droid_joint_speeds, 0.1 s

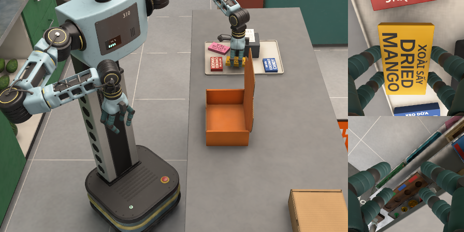R joints 63 67 -60 135 86 -100 -26, 349 -221 1060, 0 0 -100, 0 100 0, 34, tips 19 -25 131, 19 25 131, -19 25 131, -19 -25 131. L joints 89 108 -116 112 79 -65 -50, 288 502 908, 0 0 -100, -55 84 0, 50, tips 19 33 131, 19 -33 131, -19 -33 131, -19 33 131. Torso joints 784. Base. Camera 1267 -778 2070, -55 48 -68, 70 71 -5

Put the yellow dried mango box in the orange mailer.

[0.00, -0.01, 0.00, -0.01, 0.00, 0.00, 0.00, 0.70, 0.000, 0.000, 0.000, 0.000, 0.000, 0.000, 0.000, 0.000, 0.000, 0.000, 0.000, 0.000, -0.01, 0.03, 0.09, 0.04, 0.03, -0.08, -0.01, 0.68, 0.000, 0.000, 0.000, 0.000, 0.000, 0.000, 0.000, 0.000, 0.000, 0.000, 0.000, 0.000, 0.000, 0.000, 0.000, 0.00]
